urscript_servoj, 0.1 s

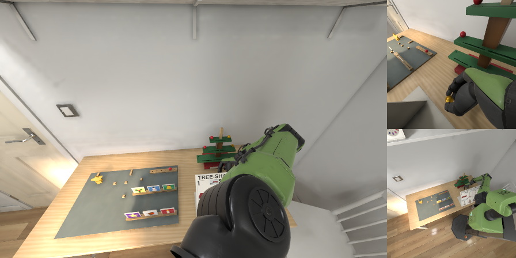R joints -63 72 65 40 121, 157 -545 96, 2 64 -77, 82 -45 -35, 13, tips 15 31 124, 24 60 125, 6 59 126, -10 43 55. Torso joints 825. Base. Head -60 39. Camera 92 -75 812, 39 -68 -63, -87 -50 0
servoj([-1.1008, 1.2540, 1.1335, 0.6937, 2.1186])
rq_move(219)
set_thumb([0.015, 0.031, 0.124])
set_index([0.024, 0.060, 0.125])
set_middle([0.006, 0.059, 0.126])
set_ring([-0.010, 0.043, 0.055])
set_torso([0.825])
set_base([0.000, 0.000, 0.0000])
set_head([-1.0530, 0.6766])

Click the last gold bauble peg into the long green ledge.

servoj([-1.1054, 1.2302, 1.0192, 0.7104, 2.0738])
rq_move(255)
set_thumb([0.016, 0.042, 0.121])
set_index([0.023, 0.055, 0.124])
set_middle([0.006, 0.055, 0.124])
set_ring([-0.010, 0.042, 0.056])
set_base([0.000, 0.000, -0.0004])
set_head([-1.0515, 0.6769])
